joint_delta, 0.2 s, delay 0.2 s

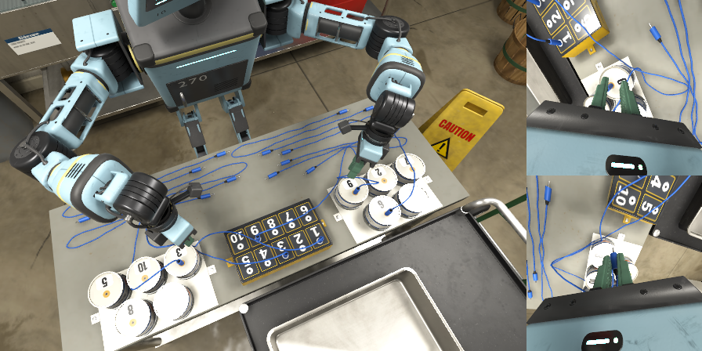R joints 118 36 -76 84 89 -96 107, 591 -205 185, 14 9 -99, 85 51 17, 12. L joints 111 54 -77 93 97 -81 88, 566 270 138, 16 -32 -93, -73 60 -33, 22. Torso joints 429. Base. Camera 825 -92 876, -41 15 -90, 37 93 -1

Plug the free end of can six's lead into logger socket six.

R545466433402390505338488 L429573526584627590681500 B500500500
